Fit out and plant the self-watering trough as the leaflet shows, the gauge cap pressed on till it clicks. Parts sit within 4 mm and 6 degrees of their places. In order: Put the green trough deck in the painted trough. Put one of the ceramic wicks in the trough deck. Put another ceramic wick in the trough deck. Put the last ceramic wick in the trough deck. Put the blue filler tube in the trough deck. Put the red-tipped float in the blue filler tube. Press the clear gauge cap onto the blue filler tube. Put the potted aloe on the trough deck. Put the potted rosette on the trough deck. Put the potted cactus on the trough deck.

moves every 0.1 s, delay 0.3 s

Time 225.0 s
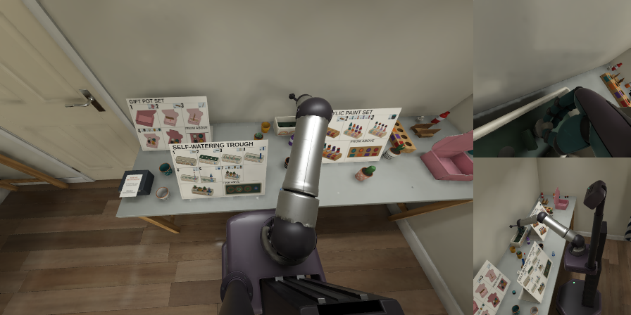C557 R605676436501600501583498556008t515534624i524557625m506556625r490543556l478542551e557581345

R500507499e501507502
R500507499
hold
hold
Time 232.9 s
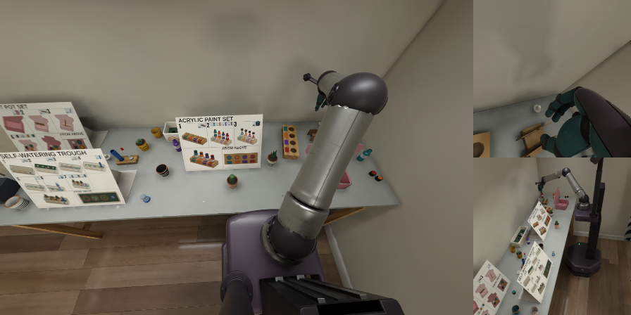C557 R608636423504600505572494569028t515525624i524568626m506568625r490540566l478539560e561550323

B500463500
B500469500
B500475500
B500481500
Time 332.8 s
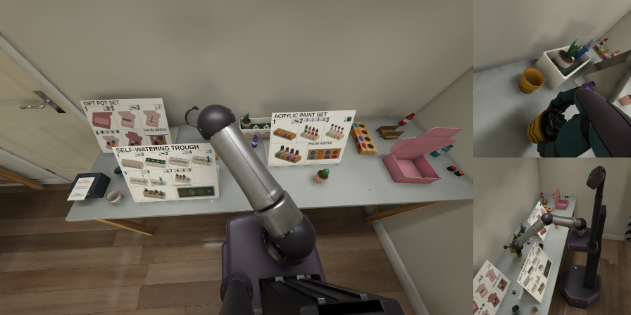C557 R474675404500600501591500540046t515515624i524576625m506576625r490540558l479540553e487572327

R506486502500498500500r499501499l500501499
R512472505500496500500
R523456510500493500500
R532447514500491500500t502523495r500502499
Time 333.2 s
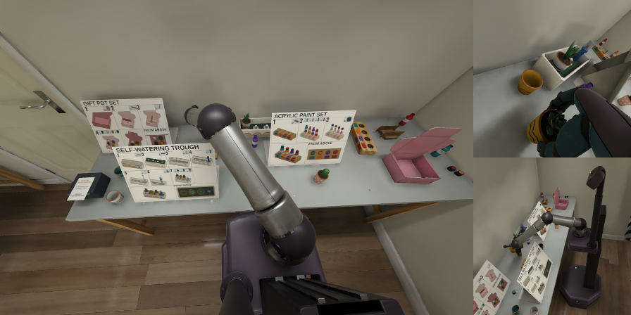C557 R474674404500600500591500540046t515515624i524576625m506576625r491541557l479541552e487571326

R540443518500490500500
R544443520500490500500
R548446522500490500500e537470496
R549448523500490500500
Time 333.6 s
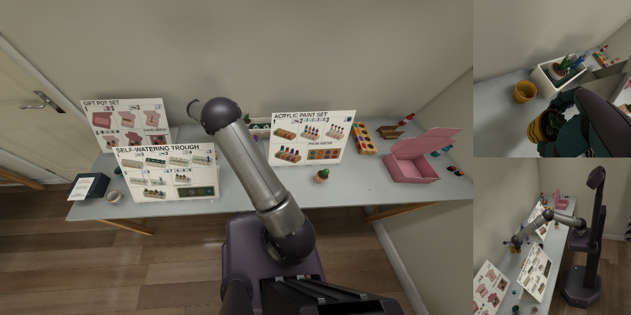C557 R479663407500600500589500546046t515515624i524576625m506576625r490542556l478542551e491564325

R552451524500491500500
R555454526500491500500
R558459527500490500500
R560466528500489500500
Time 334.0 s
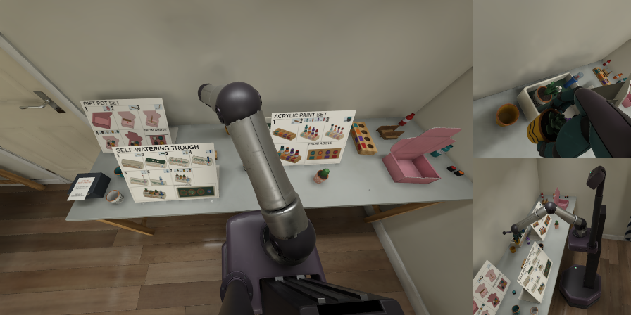C557 R493647413500600500583500555046t516515624i524576625m506576625r490543555l478542551e502554323

R560479528501488500500
R558494527501488500500
R550515523501489500500
R540535518500490501500
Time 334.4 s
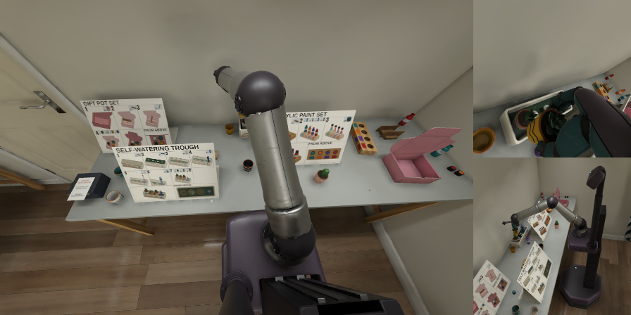C557 R510634422500600500577501564046t516515624i524576625m506576625r490543555l478542551e513549323

R527553511500493501500
R516563506
R508563502501498500500e497526522
R504558499
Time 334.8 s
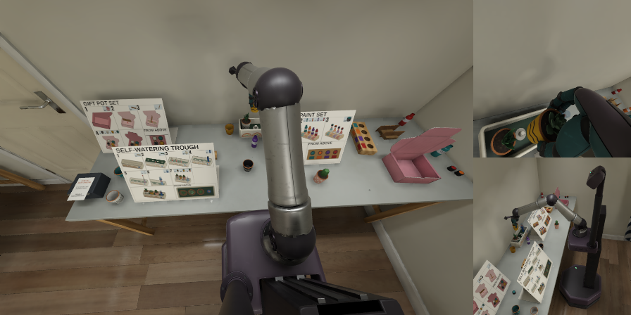C557 R524634429500600500569500572046t516515624i524576625m506576625r490543555l478542551e521550326

R502546499
R501535498
R500521499
hold
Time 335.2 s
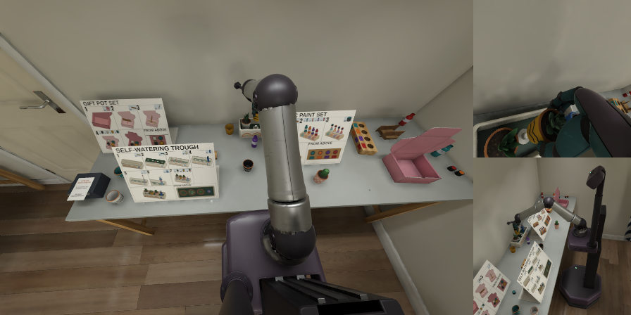C557 R530655432499600500566501575046t516515624i524576625m506576625r490543555l478542551e522557333

hold
hold
hold
R501500498
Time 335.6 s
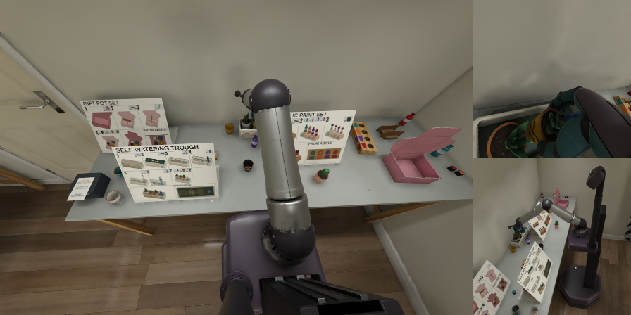C557 R530664432499600500566500575046t516515624i524576625m506576625r490543555l478542551e520561336

R501501498
R501503498
R501505499
R501506499
R501507499
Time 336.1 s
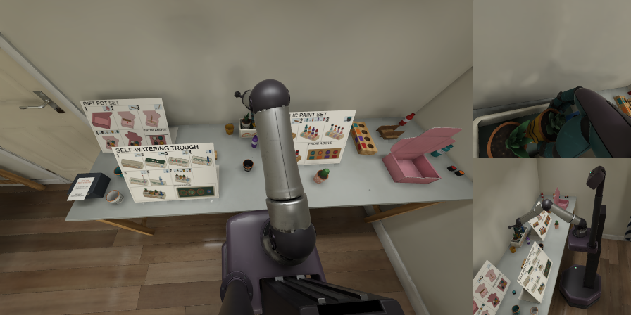C557 R530665432499600500566500575046t516515624i524576625m506576625r490543555l478542551e520562336

R501506499
R501507499
R501507499
R501507499
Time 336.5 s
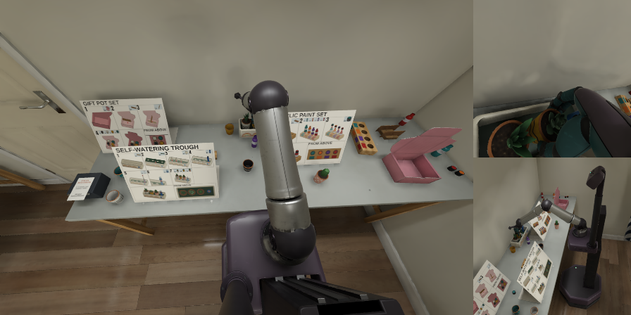C557 R530667432499600500566500575046t516515624i524576625m506576625r490543555l478542551e519563337

R501507499
R501506499
R501506499
R500505499
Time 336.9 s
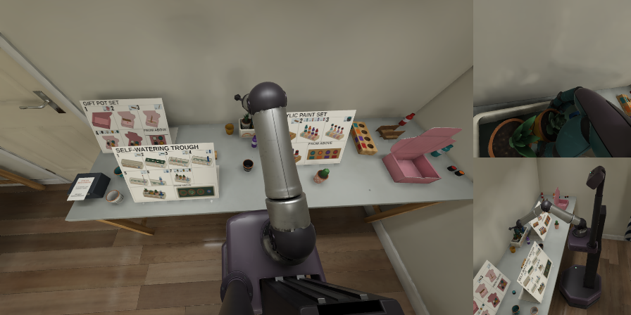C557 R530669432499600500566500575046t516515624i524576625m506576625r490543555l478542551e519564337

hold
hold
Rt502522496i498488498
hold
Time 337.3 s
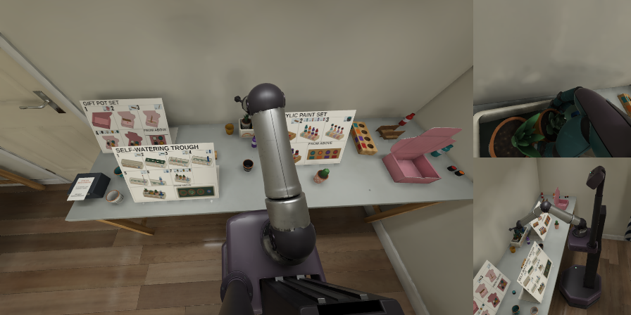C557 R530672431499600500566500575046t516515624i524576625m506576625r490543555l478542551e518565338

hold
R501500499t501516498i499492499m500492498
Rt500505500i500498500m500498500
Rt500499500i500501500m500501500
Rt500497500i500503500m500503500
Rt500495500i500505500m500506500
Rt500492500i500509500m500510500r500499502l500499501
Rt500495500i500507500m500507500r500498506l501498505
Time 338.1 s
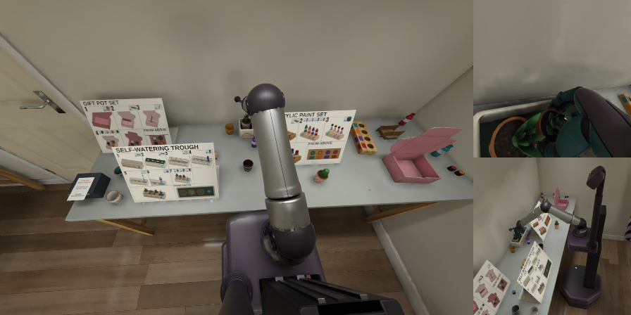C557 R530672432499600500566500575049t516513624i524578625m506577625r490543555l478542551e518566338

Rr500497506l500499504
Rt500501500r500499506l500499503
Rr500499505l501498503
Rr500501503l501499503
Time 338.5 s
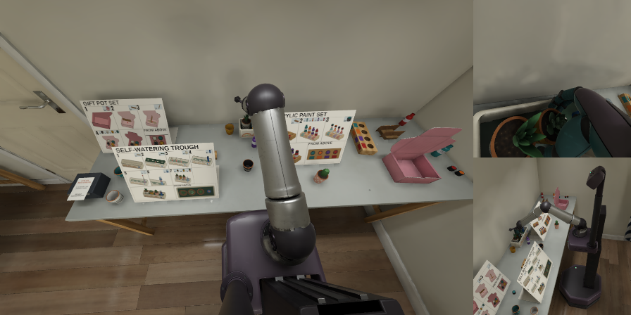C557 R530672432499600500566500575065t516507625i524586625m506586625r490541560l478540554e518566338

Rr500500502
Rl500500501
Rl500500501
hold
R501496499
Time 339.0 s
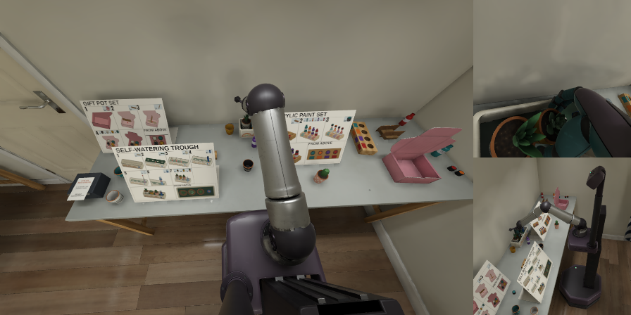C557 R530672432499600500566500575064t516507624i524586625m506586625r490540566l479539559e518566338

R501483499
R501467499
R501448499
R501435498t499497500i500503500m501503500
R503428496
R507425492m500502500e517466474
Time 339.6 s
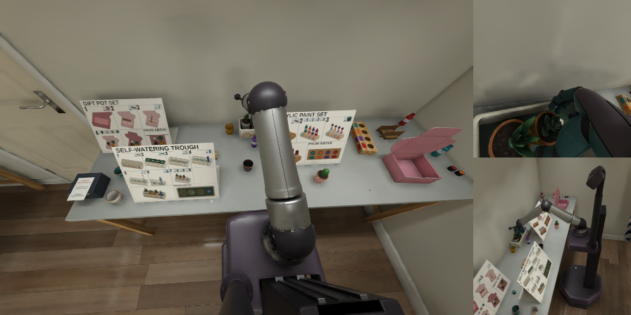C557 R530666432499600500566500575064t516508624i524586625m506586625r490540566l479539559e518564337

R513427485499500500500t500499500e519465470
R520430478e520464466
R527436470e520464461
R533444462e520464457
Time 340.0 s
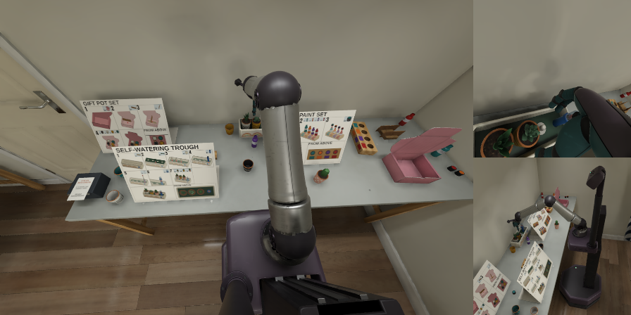C557 R531645430499600500566500575069t515505625i524589625m506589625r490540566l479539559e522554330

R540454456e520466453
R544463451e519468451
R548473447e518472450
R549481445e516476450
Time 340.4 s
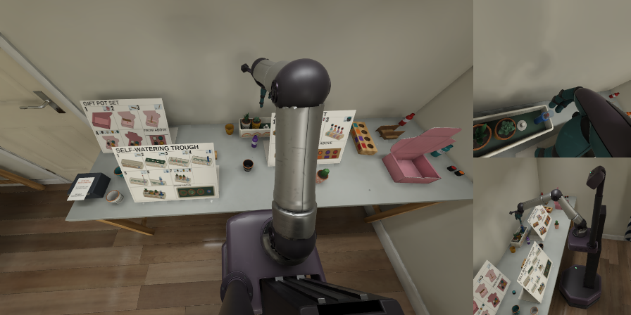C557 R539625422500600500566500575070t515505625i524589625m506589625r490540566l479539559e528542318

R551489443e514480452
R551496442e512483454
R551502442e510486457
R551507442500500499500
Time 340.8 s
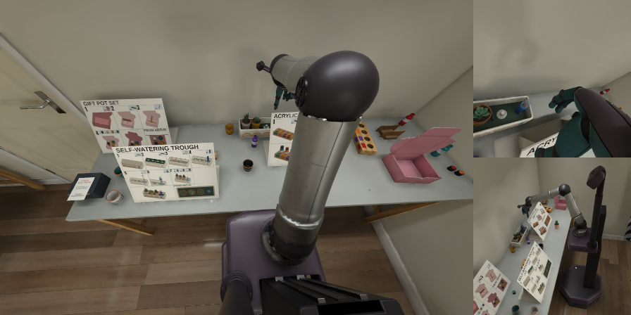C557 R553617406499600500566500575070t515505625i524589625m506589625r490540566l479539559e534532303

R551511443
R550515444
R549520444
R549524445
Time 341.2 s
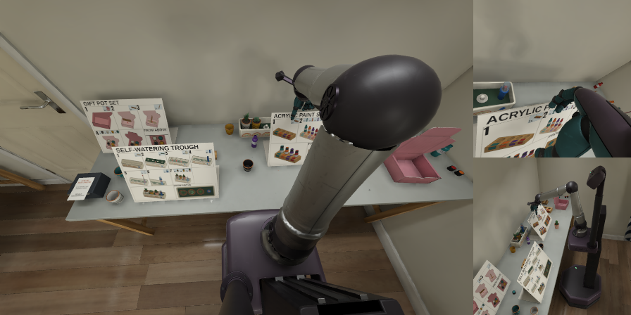C557 R569618388500600500566500575070t515505625i524589625m506589625r490540566l479539559e537527289

R548527446
R547531447500501500500
R545535449
R543540451
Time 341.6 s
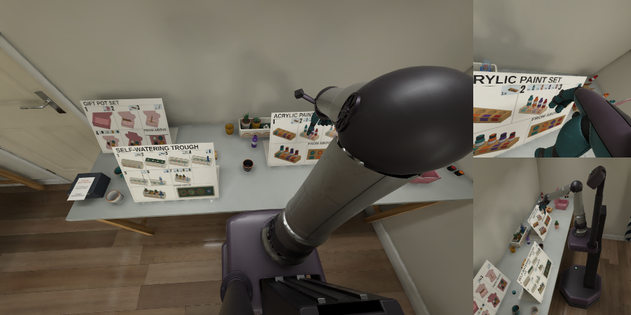C557 R584624372500600500566500576070t515505625i524589625m506589625r490540566l479539559e539526280

R541545454
R537549458
R531551465
R523549473
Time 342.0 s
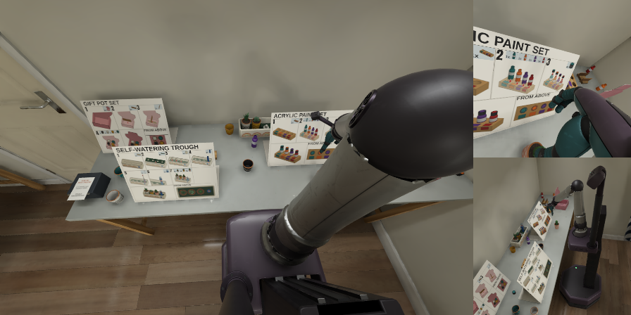C556 R598635356500600500566500575070t515505625i524589625m506589625r490540566l479539559e542526279

R514542483
R508533490
R503521495
hold
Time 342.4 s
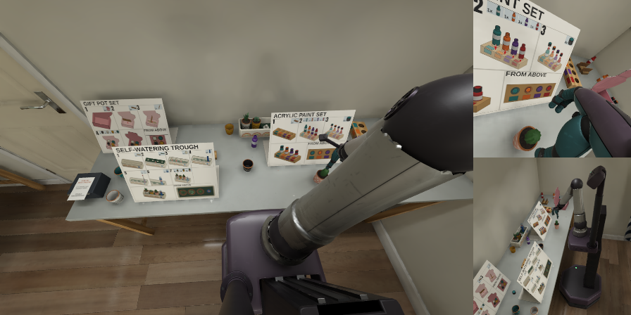C556 R607651346500600500566500575070t515505625i524589625m506589625r490540566l479539559e555528282

hold
hold
hold
hold
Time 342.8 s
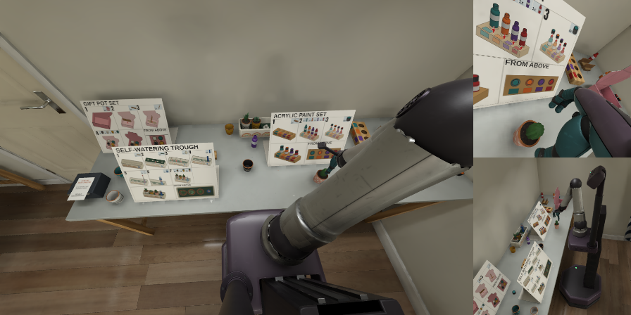C557 R609657344500600500566500575070t515505625i524589625m506589625r490540566l479539559e563531285

hold
R499500500
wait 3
R499502499
R499512499
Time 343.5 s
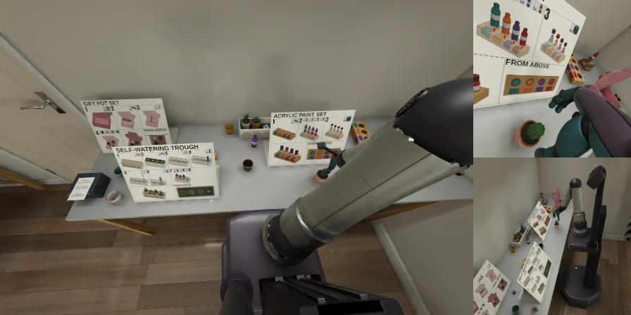C556 R609658344500600500566500575070t515505625i524589625m506589625r490540566l479539559e563531286

R499525499
R500539500
R501548500
R500547500
R500541499
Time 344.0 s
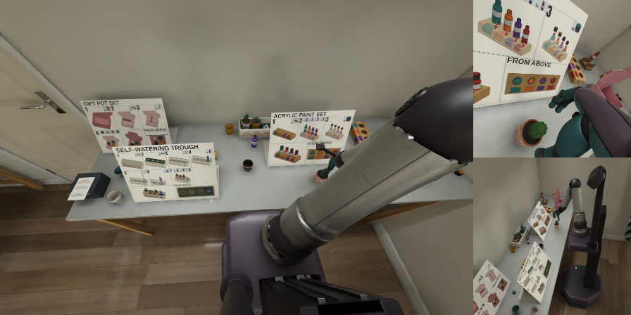C556 R608661344500600500566500575070t515505625i524589625m506589625r490540566l479539559e565532288

R500531499
R500522499
R500513500
hold
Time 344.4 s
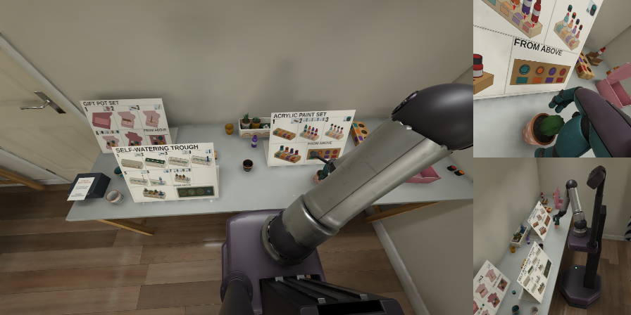C557 R608675344500600500566500575070t515505625i524589625m506589625r490540566l479539559e575540297

hold
R499500499t500504500i500494500m500495500
hold
Rt500504500i500495500m500495500
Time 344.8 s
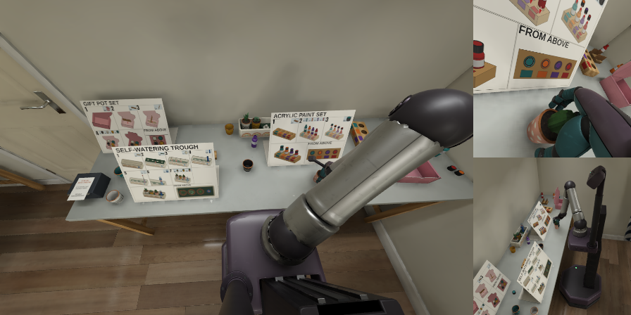C557 R609680344500600500566500575070t515505625i524589625m506589625r490540566l479539559e579545301

Rt500504500i500495500m500495500
Rt500504500i500495500m500495500
Rt500504500i500495500m500495500
Rt500504500i500495500m500495500
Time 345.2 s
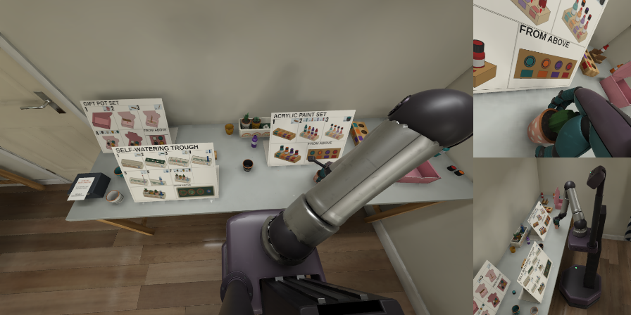C557 R609681344500600500566500575061t515508625i524583625m506584625r490540566l479539559e579545301

Rt500504500i500495500m500495500
Rt500499500i499500500m500499500
Rt500508499i500497500m500497499r500500499
Rt501517498i499493499m500493498r500500497l501501498
